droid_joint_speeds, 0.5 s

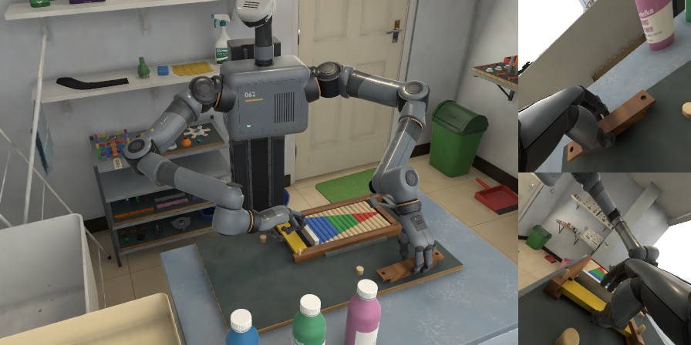R joints 43 56 -49 100 134 -55 -76, 494 -37 934, -8 52 -85, -13 84 53, 48, tips 16 14 124, 26 79 125, 6 79 125, -13 40 66. L joints 72 62 -88 93 50 -51 76, 696 236 927, 0 0 -100, -99 -16 0, 27, tips 16 -25 123, 26 -69 125, 6 -69 125, -13 -41 61. Torso joints 673. Base. Camera 1466 -336 1748, -84 18 -52, 23 97 -2

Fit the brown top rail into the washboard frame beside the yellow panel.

[0.09, -0.01, -0.07, 0.06, -0.01, 0.09, 0.09, 0.50, 0.000, 0.000, 0.000, 0.000, 0.000, 0.000, 0.000, 0.000, 0.000, 0.000, 0.000, 0.000, 0.18, 0.20, 0.10, 0.35, 0.26, -0.04, -0.37, 0.87, 0.000, 0.000, 0.000, 0.000, 0.000, 0.000, 0.000, 0.000, 0.000, 0.000, -0.002, -0.006, -0.001, 0.000, 0.000, 0.000]
